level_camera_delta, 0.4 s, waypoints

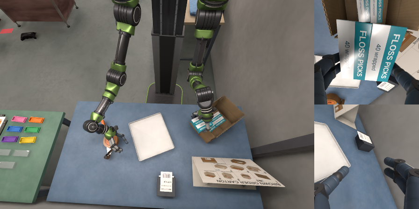R -245 943 145, 68 36 -64, -26 -70 -67, 68, tips 0 -44 146, 12 42 147, -12 42 147. L 243 870 265, -7 99 -15, 47 -10 -88, 85, tips 0 51 146, 12 -51 147, -12 -52 147. Base. Camera 1910, -2 91 42, 100 3 0

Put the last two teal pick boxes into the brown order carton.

R500500500500500500501i500500500m500500500 L658500577509488505485t500484500i500514500m500514500 B500500500
